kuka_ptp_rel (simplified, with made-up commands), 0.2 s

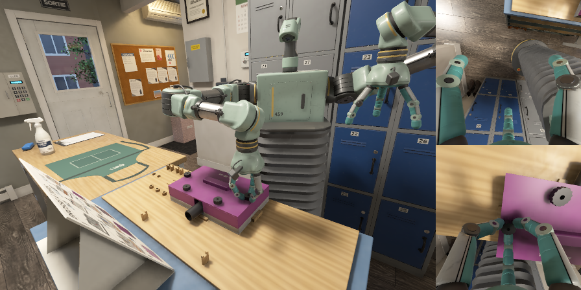R joints 94 33 -99 104 -119 100 -4, 486 -136 91, 0 0 -100, -72 -69 0, 18, tips 0 -17 146, 15 9 146, -15 9 146. L joints 127 52 -97 127 -97 115 -41, 344 225 287, 0 0 -100, 21 -98 0, 142, tips 0 82 147, 71 -41 147, -71 -41 147. Torso joints 368. Base. Camera 1006 -72 445, -91 -25 -34, -24 97 -7

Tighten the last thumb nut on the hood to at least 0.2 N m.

R: PTP_REL {A1 -1.03, A2 0.18, A3 1.65, A4 -0.02, A5 -1.25, A6 1.61, A7 12.39}
R: GRIP(3.4)
R: SET_index({index_x 1.3, index_y -0.5, index_z -0.1})
